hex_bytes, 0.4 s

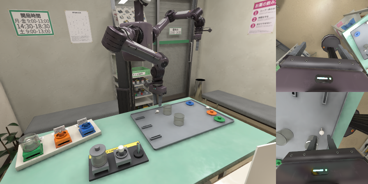R 109 376 785, 0 100 0, -64 0 77, 35. L 522 76 1240, 0 100 0, -38 0 -93, 110. Base. Camera 452, -2 35 94, 100 5 0

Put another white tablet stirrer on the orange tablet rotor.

8088039C080C7FC8E5AEC800800800800800800000800800800
